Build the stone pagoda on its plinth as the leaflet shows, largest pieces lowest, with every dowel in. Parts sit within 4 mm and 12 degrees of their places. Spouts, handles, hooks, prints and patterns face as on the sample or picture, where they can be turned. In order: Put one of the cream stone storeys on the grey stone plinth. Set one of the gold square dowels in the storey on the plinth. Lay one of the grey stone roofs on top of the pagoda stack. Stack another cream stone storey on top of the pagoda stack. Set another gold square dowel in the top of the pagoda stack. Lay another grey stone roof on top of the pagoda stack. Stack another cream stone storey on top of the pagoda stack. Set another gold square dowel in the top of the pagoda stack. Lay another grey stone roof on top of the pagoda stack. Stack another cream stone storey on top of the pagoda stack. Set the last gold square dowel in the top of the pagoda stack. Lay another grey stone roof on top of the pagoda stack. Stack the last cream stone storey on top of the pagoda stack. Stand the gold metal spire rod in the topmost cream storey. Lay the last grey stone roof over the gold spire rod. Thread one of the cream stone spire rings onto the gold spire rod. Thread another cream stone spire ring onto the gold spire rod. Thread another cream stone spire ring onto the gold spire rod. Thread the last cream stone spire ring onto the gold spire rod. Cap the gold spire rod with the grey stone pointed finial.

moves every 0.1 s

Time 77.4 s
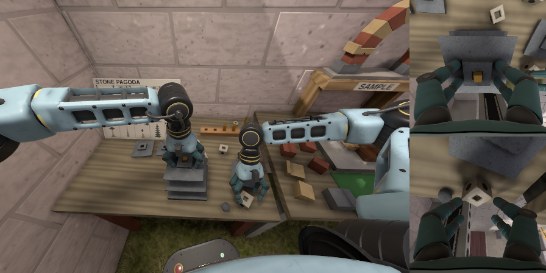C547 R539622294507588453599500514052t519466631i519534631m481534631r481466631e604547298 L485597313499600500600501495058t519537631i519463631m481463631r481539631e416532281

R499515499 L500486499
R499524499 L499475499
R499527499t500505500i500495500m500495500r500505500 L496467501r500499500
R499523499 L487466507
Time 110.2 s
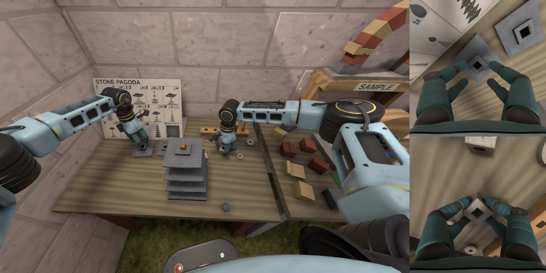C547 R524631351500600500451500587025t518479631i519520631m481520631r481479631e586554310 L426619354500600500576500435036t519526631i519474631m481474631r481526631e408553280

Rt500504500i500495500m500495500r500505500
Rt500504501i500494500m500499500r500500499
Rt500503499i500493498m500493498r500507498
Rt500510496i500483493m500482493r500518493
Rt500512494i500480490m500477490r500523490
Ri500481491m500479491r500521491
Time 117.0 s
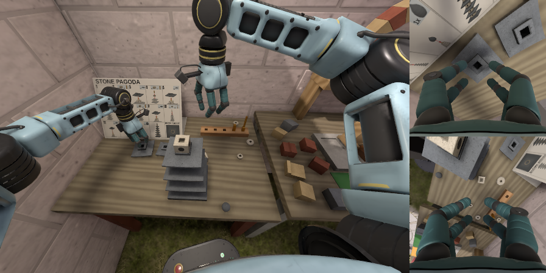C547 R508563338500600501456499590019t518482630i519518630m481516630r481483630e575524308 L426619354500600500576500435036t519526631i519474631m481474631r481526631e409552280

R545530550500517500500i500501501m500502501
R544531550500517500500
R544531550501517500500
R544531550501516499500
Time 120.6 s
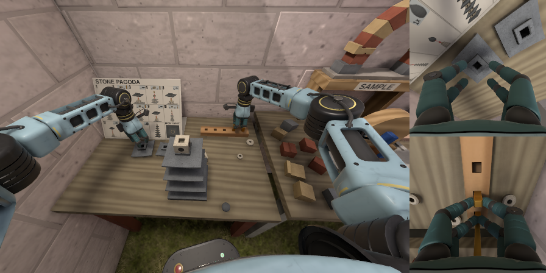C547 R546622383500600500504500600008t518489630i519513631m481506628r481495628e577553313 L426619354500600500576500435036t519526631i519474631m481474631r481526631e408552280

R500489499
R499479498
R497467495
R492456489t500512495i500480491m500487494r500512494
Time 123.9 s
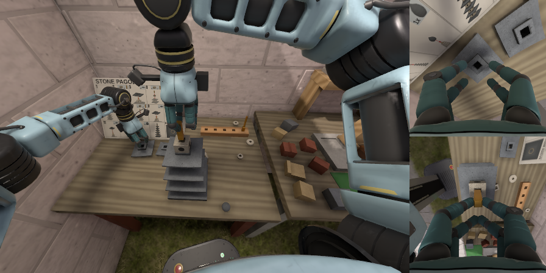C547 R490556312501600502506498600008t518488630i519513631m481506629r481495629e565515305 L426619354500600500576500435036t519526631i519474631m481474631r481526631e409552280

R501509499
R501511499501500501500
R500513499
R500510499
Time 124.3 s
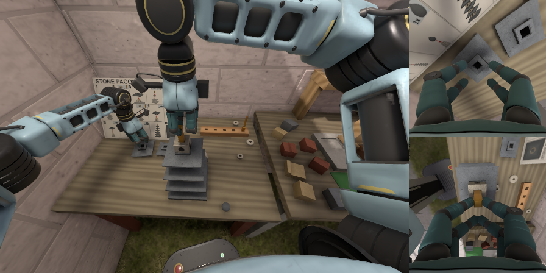C547 R490559312500600502506498600008t518488630i519513631m481506629r481495629e566516305 L426619354500600500576500435036t519526631i519474631m481474631r481526631e409552280

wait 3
Rt500506498i500490496m500494497r500506497
Rt500500501i500499500m500501500r500501500
Rt500498500i500502500m500502500r500498500
Rt500496500i500504500m500504500r500496500
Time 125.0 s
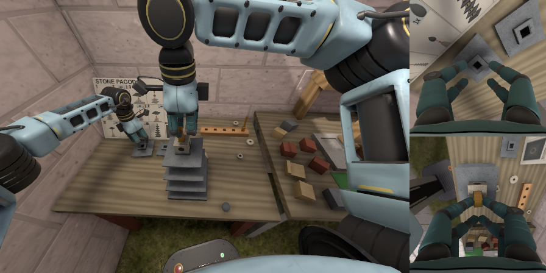C547 R490561312500600503506497600012t518487631i519515631m481508629r481494629e566517306 L426619354500600500576500435036t519526631i519474631m481474631r481526631e409552280

Rt500494500i500506500m500507501r500491501
R501500499t500494500i500506500m500508501r500490501
Rt500497500i500502500m500507502r500491502
Rm500505501r500494501
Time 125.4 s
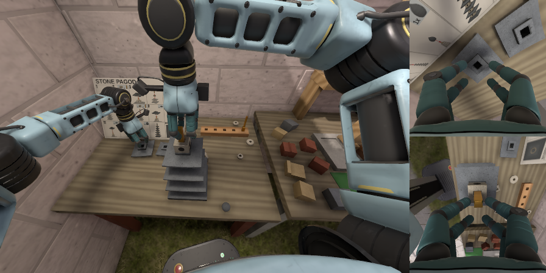C547 R490561312500600503506497600023t518481631i519520631m481516630r481484630e566517306 L426619354500600500576500435036t519526631i519474631m481474631r481526631e409552280

R501496499m500504501 L500503499
R500491499 L500511499
R500481500t500493500i500506500m500508500r500492500 L500520498
R501470501 L500526498
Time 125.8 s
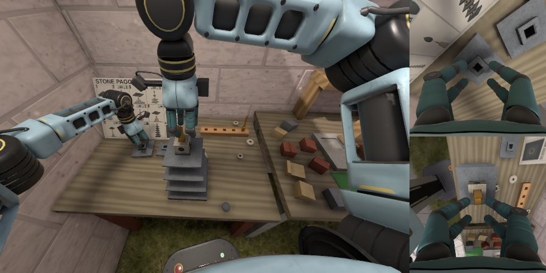C547 R490557312500600503506497600027t518478631i519521631m481521631r481479631e565516305 L426623354500600500576500435036t519526631i519474631m481474631r481526631e409554281

R502466504500501500500m500506500 L501524498
R504470507499502499500i500503500e495490494 L501517499
R504479508498507499500 L501510499t500495500i500505500m500505500r500495500
R504487508496513498500 L500505499
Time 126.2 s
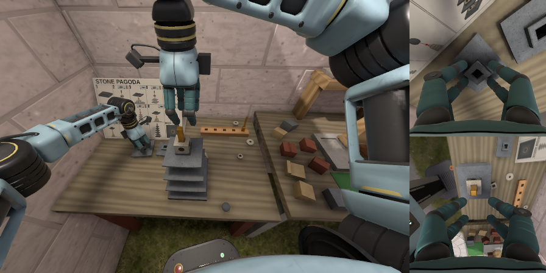C547 R491549315501600501510499599035t518474631i519525631m481525631r481475631e564513304 L426629354500600500576500435032t519524631i519476631m481476631r481524631e410557281

R503493507495519497500 L500502499t500495500i500505500
R503496507495522497500 Lt500495500i500505500m500505500r500495500
R503498507494523496500 Lt500495500i500505500m500505500r500495500
R503498508494524497500 Lt500495500i500505500
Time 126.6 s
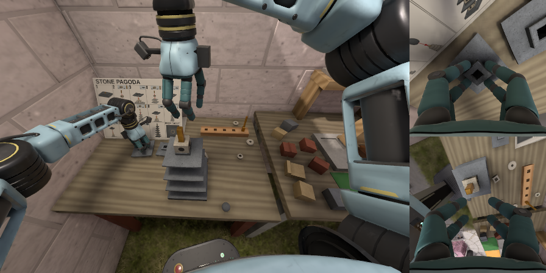C547 R492547317504600494533504594035t518474631i519526631m481525631r481474631e562513303 L426629354500600500576500435022t519519631i519481631m481481631r481519631e410558281

R504500509494524497500 Lt500495500i500505500m500505500r500495500
R504501509494524497500 Lt500499500i500501500m500501500r500499500
R504502510494523496500 Lt500492497i500511496m500511496r500489496
R504503511494523496500e495501501 Lt500486493i500522490m500522490r500479490
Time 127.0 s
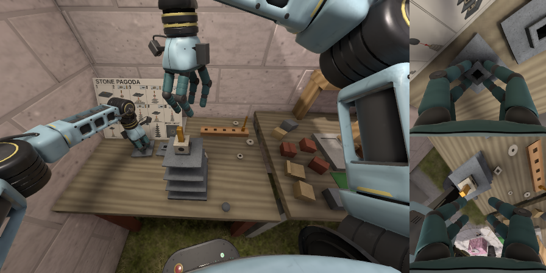C547 R493548320505599486557509581035t518474631i519526631m481525631r481474631e561513304 L426629354500600500576500435018t519517631i519483631m481483631r481517631e410557281

R505505512494523496500e496501501 Lt500481491i500529485m500529485r500472485
R505507511494524497500 Li500527486m500527486r500473486
R505510511494524497500 L501497499i500526487m500526487
R505512511494524497500 L500491499t499484493
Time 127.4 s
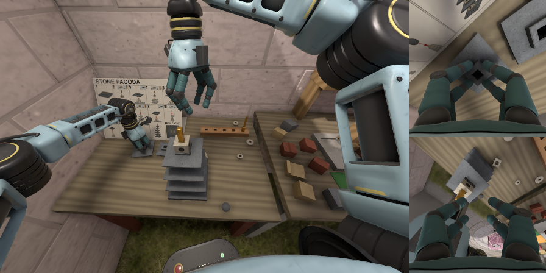C547 R494550324503597477577512562035t518474631i519526631m481525631r481474631e560514304 L426629354500600500576500435014t519515630i519484630m481485630r481515630e410557281

R505514511494523496500 L501478498
R505516510495523497500 L503461497
R506519510495523497500 L507446494
R506524511495523497500 L511436492
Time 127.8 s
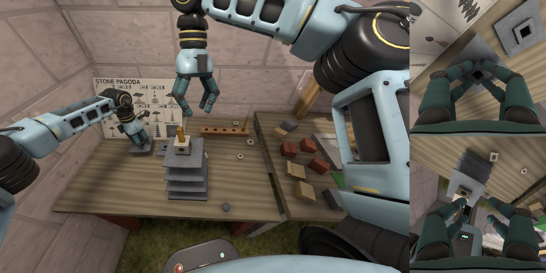C547 R496555327501596471590512542035t518474631i519526631m481525631r481474631e561517306 L427620354500600500576500435014t519515630i519484630m481485630r481515630e408553280

R506528512494523497500 L516432488e495466494
R506532512494524497500 L521431485500501500500
R506535512494524497500e506514507 L525432482500502500500
R506538511494524497500e506514507 L529434479500503500500
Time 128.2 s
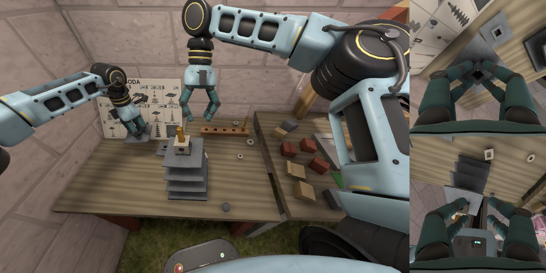C547 R497566332495593464599510513035t518474631i519526631m481525631r481474631e564521308 L433596349500600501576501435014t519515630i519484630m481485630r481515630e406542277

R506540510494523496500 L532436477
R506541510494523497500 L533438476499502500500
R505541509494523497500 L535439475499502500500
R505539508494524497500 L535439474499503500500
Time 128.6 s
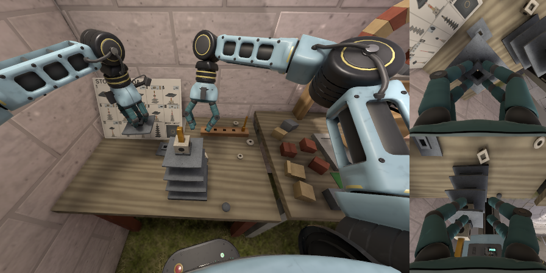C547 R499579335489591459599506487035t518474631i519526631m481525631r481474631e566527310 L444577342500600500574501433014t519515630i519484630m481485630r481515630e406533275

R504537507495524497500 L537440474
R504535506495524496500 L538441473500503499500
R504534505495520497500 L540444471
R503535505496515498500e501514504 L542447470500503500500
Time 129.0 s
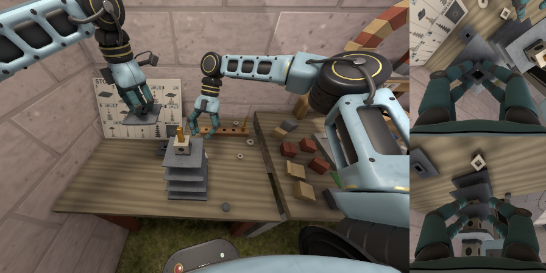C547 R500591338482589457592501462035t518474631i519526631m481525631r481474631e569532312 L456558333500600501572500431014t519515630i519484630m481485630r481515630e410525274

R503542505 L545452467500503500500e524470495
R503552505500504500500 L549459465499503500500e526468493
R502559504 L552468463499503500500e525472493
R502560503 L553479462499504500500e524479496
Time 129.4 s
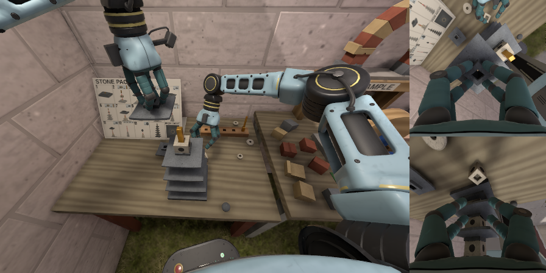C547 R500608340480588457590500457036t518474631i519526631m481525631r481474631e568538314 L471546323499600500570501428014t519515630i519484630m481485630r481515630e418515272

R501553502 L550490464500504499500
R501540501 L543500469500503499500
R500525499 L531507477
R500512498 L518512485
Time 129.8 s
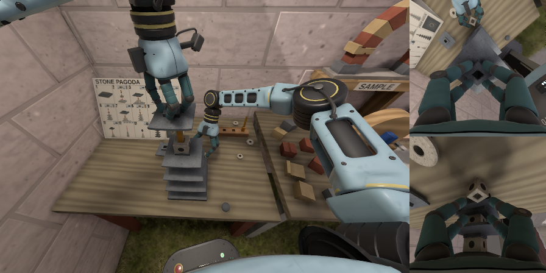C547 R500621340480588457590500457036t518474631i519526631m481525631r481474631e566546315 L484546314500600500567500426014t519515630i519484630m481485630r481515630e423512272

L508511492
L502507496
hold
hold
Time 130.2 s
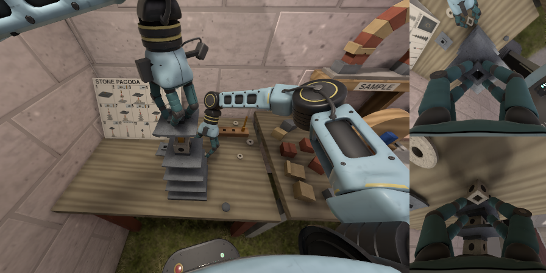C547 R501622340479588458590500457036t518474631i519526631m481525631r481474631e566546316 L485549313500600500567500426014t519515630i519484630m481485630r481515630e423512272

R500499499
hold
L500499499
hold
hold
L499499499
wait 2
L499500498
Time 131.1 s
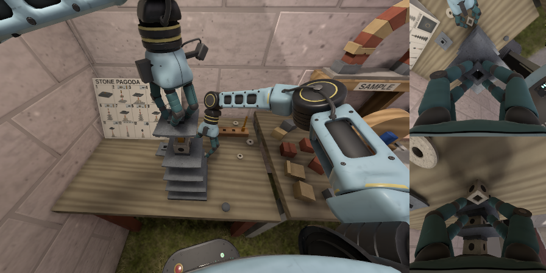C547 R501622340480588458590500457036t518474631i519526631m481525631r481474631e566546316 L485549313500600500567500426014t519515630i519484630m481485630r481515630e423513273

L499502498500500501500
L499505498
L500508498t499485494i501526487m501526486r501474486
L500515498
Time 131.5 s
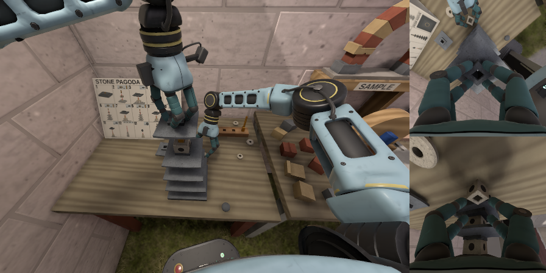C547 R501622340480588458590500457036t518474631i519526631m481525631r481474631e566546316 L485551313499600500567500426014t519515630i519484630m481485630r481515630e422513273

L500521498
L500525499i501526487m501526487r501474486
L500526499i501526487m501526487r501474486
L500520498i501526487m501526486r501474486
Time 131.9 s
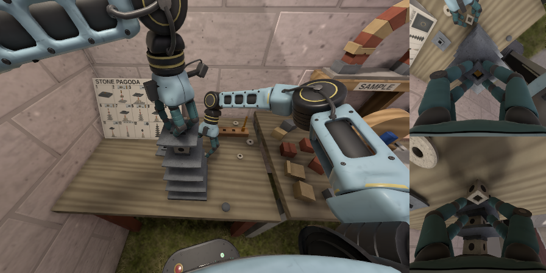C547 R501622340480588458590500457036t518474631i519526631m481525631r481474631e566546315 L485559313499600500567500426014t519515630i519485630m481485630r481515630e421516274

L500513498i501526487m501526486r501474486
Li501526487m501526487r501474486
Li501526487m501526487r501474486
Li501526487m501526486r501474486
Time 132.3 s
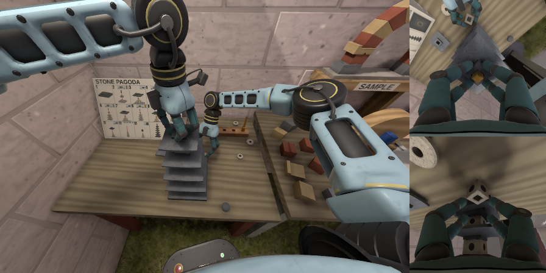C547 R501622340479588458590500457036t518474631i519526631m481525631r481474631e566546316 L485562313499600500567500426014t519515630i519485630m481485630r481515630e420517275

L499500499i501526487m501526486r501474486
Li501526487m501526486r501474486
Li501526487m501526486r501474486
L500501499t499492497i501514494m501514494r501486494
Lt500499500i500499500m500499500r500499500
Lt500502500i500498500m500498500r500502500
Lt500504500i500496500m500496500r500504500
L499501499t500507500i500494500m500494500r500507500
Lt499508501i500493501m500493501r500508501
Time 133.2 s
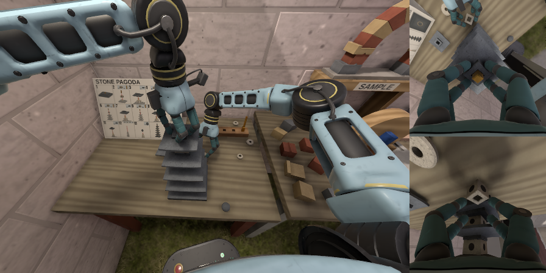C547 R501622340480588458590500457036t518474631i519526631m481525631r481474631e566546316 L485563313499600500567500426025t519520630i519479630m481479630r481520630e420517275

Lt499508501i500492501m500493501r500508501
Lt499507501i500493501m500497501r500507501
L500497498i500496501m500499500r500506501
L500491499t500503501i500501500r500501500
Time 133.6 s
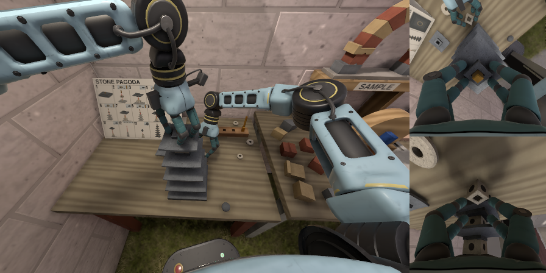C547 R501622340480588458590500457036t518474631i519526631m481525631r481474631e566546316 L485562313499600500567500426039t518528631i519473631m481475631r481528631e420517275

L500481499t500504500i500498500m500496500r500502500e505492496
L499470500t500501500e507489495
L497467503e508489495
L492469509e508493498
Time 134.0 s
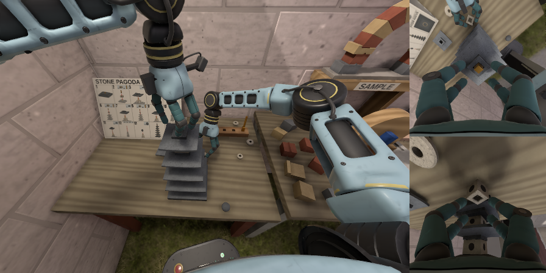C547 R501621340480588458590500457036t518474631i519526631m481525631r481474631e566546316 L485553313499600500567500426042t518530631i519471631m481472631r481529631e421514273

R499504499 L490478513499496500500e506496499
R499512499 L491488513498489499500
R499520499 L493495510497483499500
R500527499 L494499507497478499500
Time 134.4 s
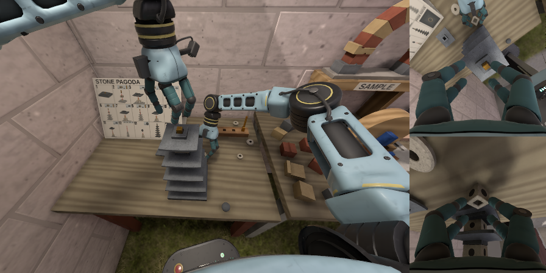C547 R500626340480588457590500457036t518474631i519526631m481525631r481474631e565548316 L482549318501600497576498435042t518529631i519471631m481471631r481529631e423513273

R500526499t500505500i500495500m500495500r500504500 L494500507497476499500
R500520499 L493501508497475499500
R500511499t500505500i500495500r500504500 L493502509497475499500
R500505499t500505500i500495500m500495500r500504500 L492503510497476499500
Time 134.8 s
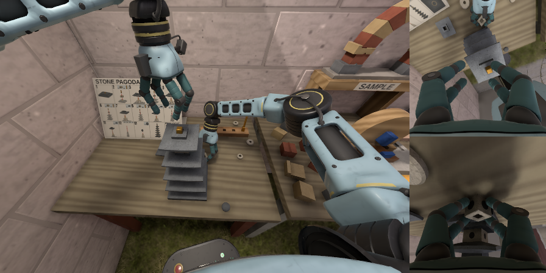C547 R500632340479588457590500457026t518479631i519521631m481521631r481478631e564552316 L480550320503600494591495458042t518529631i519471631m481471631r481529631e423514274

Rt500505500i500495500m500495500r500504500 L491505510497476500500
Rt500505500i500495500r500504500 L490506512497476500500
Rt500505500i500495500m500498500r500504500 L490507513497475499500
Rt500499500i500499500m500501500r500504500 L490509514497475499500
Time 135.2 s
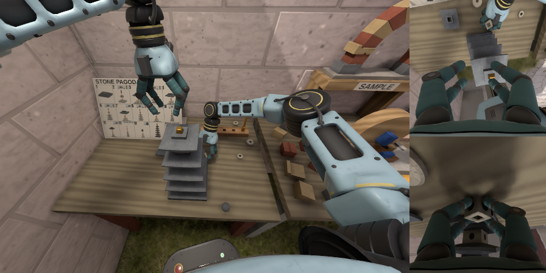C547 R500632340479588458590500457017t518484631i519517631m481518631r481482631e564552316 L477552325506599491599493485042t518529631i519471631m481471631r481529631e423515275

Rt500503499i500495498m500494498r500504499 L490510513497475499500
Rt500510495i500484493m500482493r500514494 L490512513497475499500
Rt500518492i500474487m500473487r500524488 L489513513497476499500e499504502
Rt500518491i500473486m500472486r500527486 L489514513498476499500
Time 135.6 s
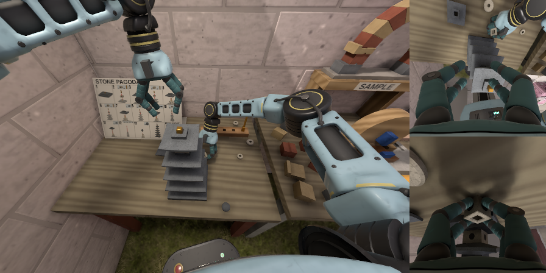C547 R500632340480588458590500457012t519486630i519514630m481514630r481484630e564552316 L474556329509599489599492513042t518529631i519471631m481471631r481529631e423517275

R500495498t500517492i500475487m500475487r500525487 L489516513498476499500
R500489498t500516493r500525488 L490518513497475499500
R500476499 L490521514497475499500
R500460499i500475487e504479499 L489524514497475499500
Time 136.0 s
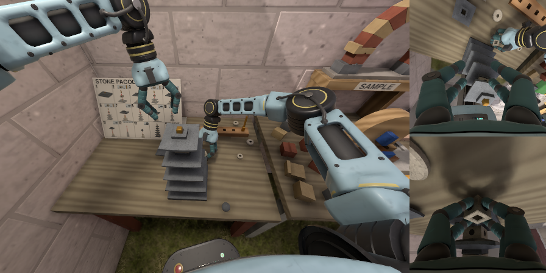C547 R500628340479588458590500457010t519487629i519514630m481514630r481485630e565551316 L471562334514598489591492540042t518529631i519471631m481471631r481529631e422518276

R500445500e505470497 L489527514497476499500
R500434499 L489530514497476499500
R500428498 L489533514497476499500
R501426498 L489536514497475500500
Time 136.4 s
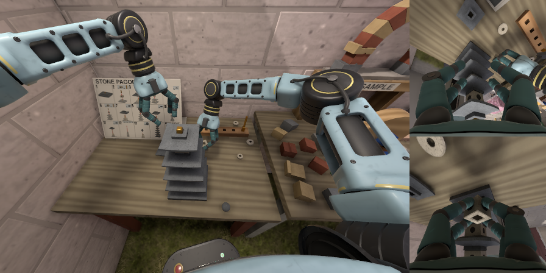C547 R500608340479588458590501457010t519487629i519513630m481514630r481485630e568540314 L467572339518598490577493563042t518529631i519471631m481471631r481529631e420523278

R502425496 L489539514497475500500
R504426494e504470491 L489542514497475499500
R507431492499499499500 L489542513498475499500
R508439491499496499500 L489541512498476499500
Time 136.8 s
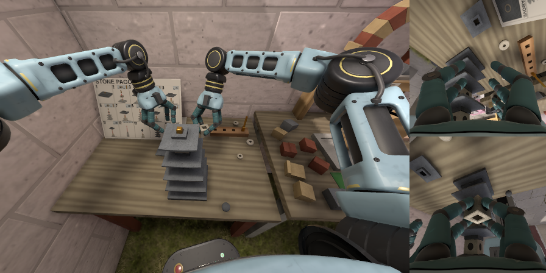C547 R502585339480588458590500457010t519487629i519513630m481514630r481485630e570531311 L464586344521597491556495583042t518529631i519471631m481471631r481529631e418528280

R511444488499490499500 L490539511498476499500
R514446485499483500500 L492535510497476499500
R517446481499478500500 L493532509497475499500
R520448477500475500500e499481491 L494528507497475499500
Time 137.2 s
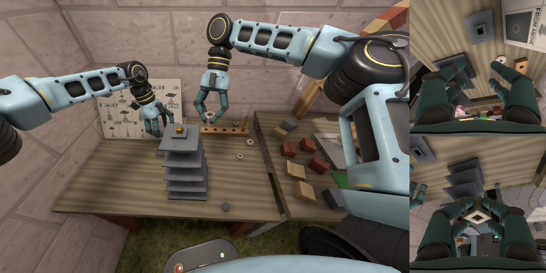C547 R507567334488588455596500474010t519487629i519513630m481514630r481485630e571524309 L461597348524597494532498595042t518529631i519471631m481471631r481529631e417534281

R518459479500479500500 L495522505498480499500
R512474485500486500500 L496513503499487500500
L498505501
hold
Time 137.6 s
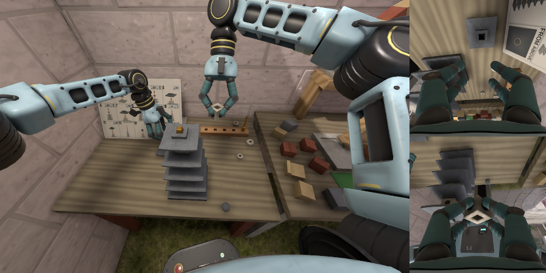C547 R511559330494589454599500489010t519487629i519513630m481514630r481485630e572520306 L460602349525597496517499598042t518529631i519471631m481471631r481529631e416536282

R501499499
Rt499514494i501475486m501475487r501525487
Ri501475486m501475487r501525487
Ri501475486m501475487r501525487
Ri501475486m501475487r501525487 L500499498
Ri501475486m501475487r501525487 L500498498
Rt498514494i501475486m501475487r501525487
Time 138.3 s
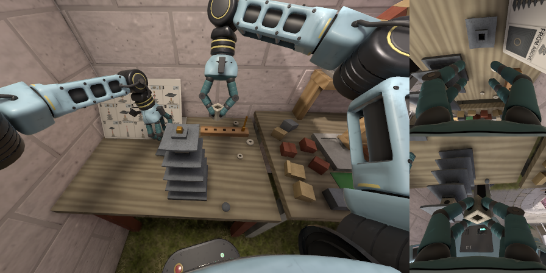C547 R511559330495588454599500489010t519487629i519513630m481514630r481485630e572520306 L460601349525597496517499598042t518529631i519471631m481471631r481529631e416536282

Ri501475486m501475487r501525487
Ri502475487m502475487r502525487
Ri502475487m502475487r502525487
Ri502476487m502475487r502525487
R500497497500499500500i502476487m502475487r502525487 L500501499
R502488491500492500500i502476487m502475487r502525487 L498509501500496499500
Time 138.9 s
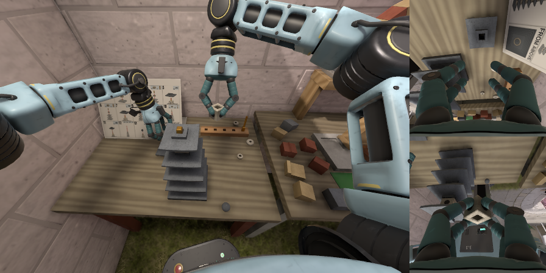C547 R511559330495588454599500489010t519487629i519513630m481514630r481485630e572520306 L460601349525597496517499598042t518529631i519471631m481471631r481529631e416536282

R503479484500484500500i502476487m502475487r502525487 L496519504499493499500
R502475481500479500500i502476487m502475487r502525487 L494531507499493499500e506516506
R498478482500477499500t499514494i502476487m502475487r502525487e484486495 L493540509
R496485486500476499500i502476487m502475487r502525487e478480491 L494537507500498500500
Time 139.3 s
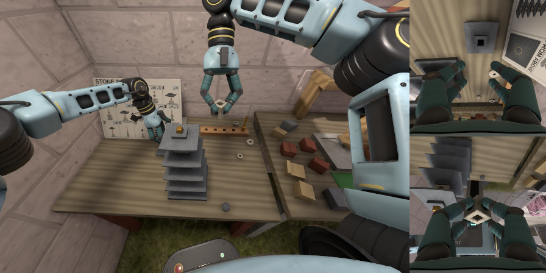C547 R512552325504588454600500509010t519487629i519513630m481514630r481485630e570518305 L459610352526596497511500599042t518529631i519471631m481471631r481529631e417540283

R495490490500475499500i502476487m502475487r502525487e474475487 L496530504
R494493492500475500500i502476487m502475487r502525487e472474484 L498517500
R494493492500475500500i502476487m502475487r502525487e471475482 L500508499
R493494493500475500500i502476487m502475487r502525487e470477482
